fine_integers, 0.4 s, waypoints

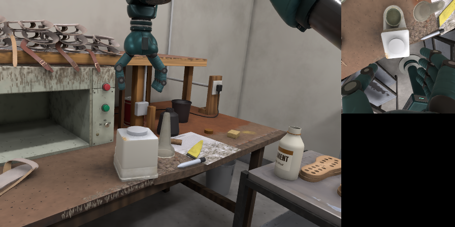R 575 464 273, 1 -3 -100, 30 -95 3, 84, tips 0 -52 144, 35 49 146, 12 49 146, -12 49 146, -35 49 146. Camera -178 375 383, 97 -1 -24, 1 -100 8
57480,46387,27327,30719,4680,81,8354,0,-5237,14378,3455,4910,14615,1151,4943,14645,-1152,4931,14642,-3455,4915,14620

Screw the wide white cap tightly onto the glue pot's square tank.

done
